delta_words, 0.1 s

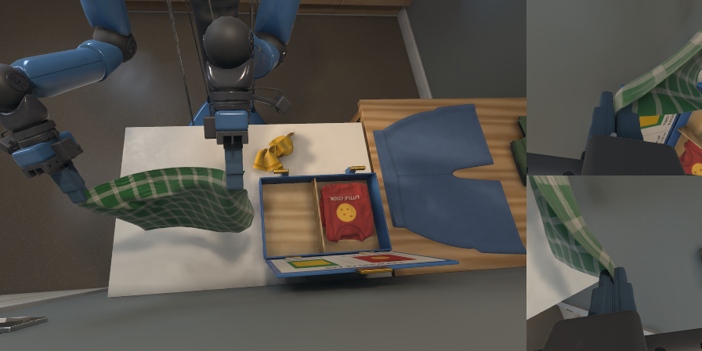R -339 561 134, 32 67 -67, -9 -68 -72, 2. L -17 455 139, 5 55 -83, -3 84 55, 6. Base. Camera 947, 7 95 31, 100 -7 0

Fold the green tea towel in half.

R left 6 up 15 near 9 tipnear 4 cw 2 tipleft 5 close 2 L right 5 down 14 near 4 tipaway 0 close 3 B500500500
